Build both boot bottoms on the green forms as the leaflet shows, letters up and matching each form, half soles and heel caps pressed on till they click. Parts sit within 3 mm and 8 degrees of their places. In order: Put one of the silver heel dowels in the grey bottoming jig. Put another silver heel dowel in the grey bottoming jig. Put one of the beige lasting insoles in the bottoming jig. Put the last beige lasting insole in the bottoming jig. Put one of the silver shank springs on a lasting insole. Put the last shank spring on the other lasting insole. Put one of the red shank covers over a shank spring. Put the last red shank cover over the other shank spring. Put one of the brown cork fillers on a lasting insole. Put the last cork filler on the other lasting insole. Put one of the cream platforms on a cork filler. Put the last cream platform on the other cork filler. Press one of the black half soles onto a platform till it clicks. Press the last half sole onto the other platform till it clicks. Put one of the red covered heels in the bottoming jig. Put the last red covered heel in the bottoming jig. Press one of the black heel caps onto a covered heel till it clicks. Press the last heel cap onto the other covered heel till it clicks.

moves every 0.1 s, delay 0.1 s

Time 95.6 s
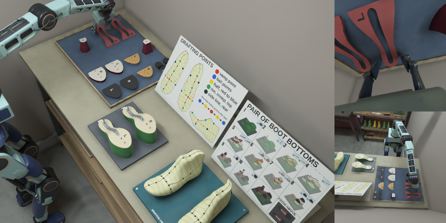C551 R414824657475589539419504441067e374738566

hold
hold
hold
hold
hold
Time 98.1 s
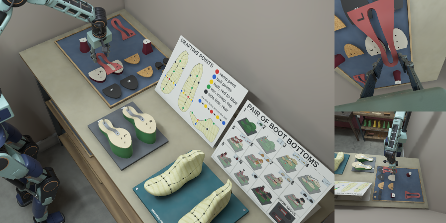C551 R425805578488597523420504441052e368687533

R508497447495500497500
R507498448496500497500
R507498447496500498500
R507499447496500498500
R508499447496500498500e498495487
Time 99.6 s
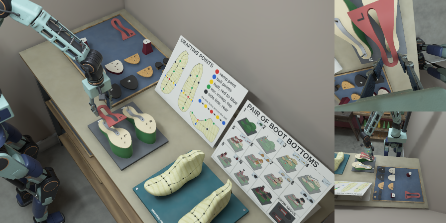C551 R436805497501600504420504440052e368679507

R502505484
R501505491499500499500
hold
R500501499
hold
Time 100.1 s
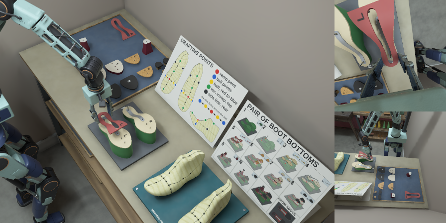C551 R437807491502600502420503440052e370680505

hold
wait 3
R500503500500501500500
R500507499
R500510499
R500511500
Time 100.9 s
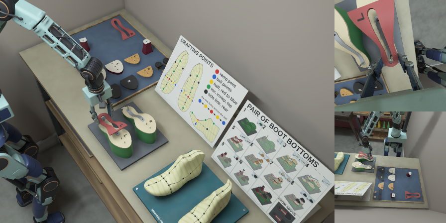C551 R437809490502600502420503440053e371681505

R501511500
R501512500
R500511500
R500510501
R500507500
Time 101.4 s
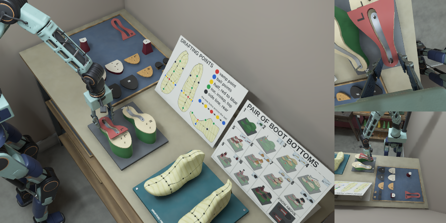C551 R437815490502600502420503440053e375684505

R500505500
R500504500
R500504500
hold
hold
hold
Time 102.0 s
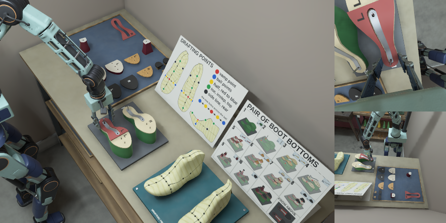C551 R437818490502600502420503440052e376685505

hold
hold
R500503500500500500510
hold
hold
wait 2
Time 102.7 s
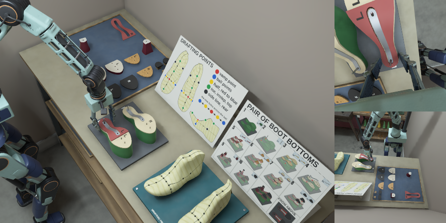C551 R437819490502600502420503440063e376685505

R500499500
hold
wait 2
R500498500501500500500
R500496500502499500477
hold
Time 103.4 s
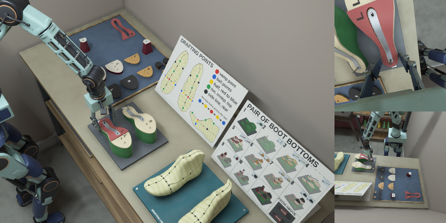C551 R437818490502600503420503440063e376685505

hold
hold
hold
hold
hold
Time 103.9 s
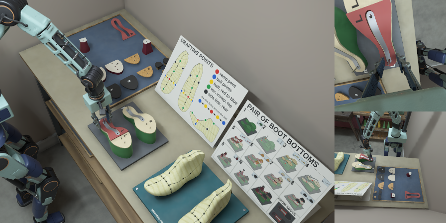C551 R436817490502600504420504440041e375684503

hold
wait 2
R501499501501499499500
R499497499502498498500
R499497499
hold
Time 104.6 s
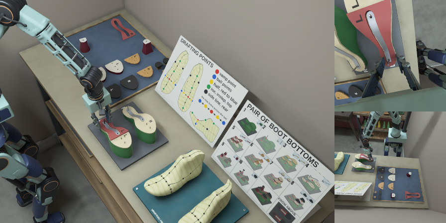C551 R436816489503600505421506439040e375683502

R500501500
R500503500
hold
hold
R500499500
R500492500
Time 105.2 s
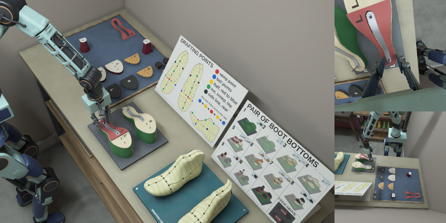C551 R436817489503600505421506439040e375683502

R500484501
R501477506500501499500
R501476514501503499500
R502479530503507499500
R503485544504511498500
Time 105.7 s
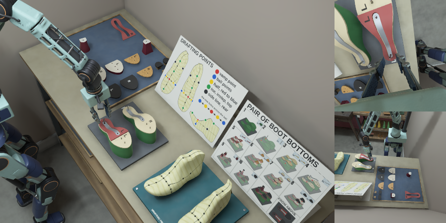C551 R436808492505600506420507440040e369679503

R504491551504512497500
R504493554505512497500
R504495554506513497500
R504496554506513497540
R505497555506513497540e494500521
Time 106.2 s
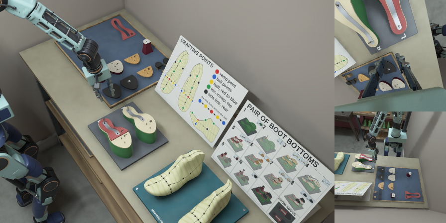C551 R438802519512598513409516461040e363676512

R505497555506512498540e495502522
R504498554506512498500
R504499555507513498500
R504499555507512498500
R505500555507512498500
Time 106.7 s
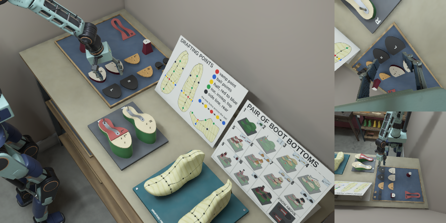C551 R440801549520596519404523486081e360677523

R504500554508512498500
R504500554508512498500
R504501555508512498500
R504502556508512498500
R504502554508512499500e496514528
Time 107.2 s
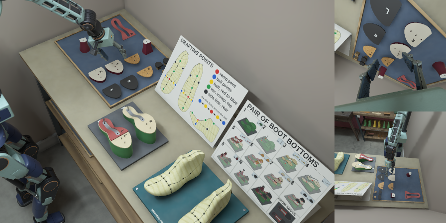C551 R442801579528592527404526511081e359681535

R505502554509512499500e495516529
R504503555509511499500
R504503555509511499500
R505503554509511499500
R505504555509511499500
